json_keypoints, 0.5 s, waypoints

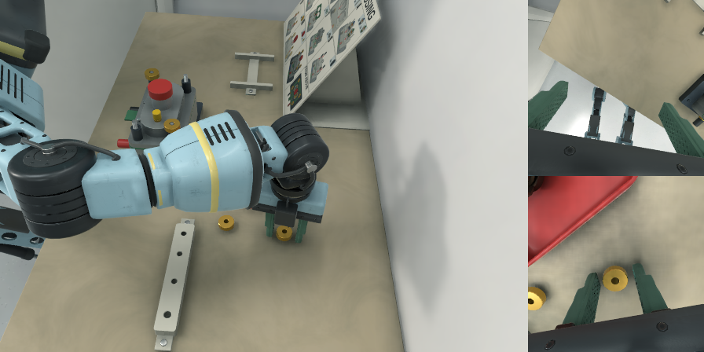R 551 -545 15, 0 0 -100, 85 -53 0, 40. L 471 82 234, 0 0 -100, 0 -100 0, 110. Base. Camera 337 -944 661, 26 61 -75, 94 -33 5
{"right": {"points": [550.1, -545.2, 134.9, 524.9, -529.1, 14.8, 576.2, -561.0, 15.0]}, "left": {"points": [471.1, 82.0, 353.5, 471.2, 16.9, 233.6, 471.2, 146.9, 233.5]}, "base": [0.0, 0.0, 0.000]}

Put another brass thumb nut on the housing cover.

{"right": {"points": [550.1, -545.3, 136.3, 542.0, -539.8, 16.3, 559.0, -550.3, 16.3]}}
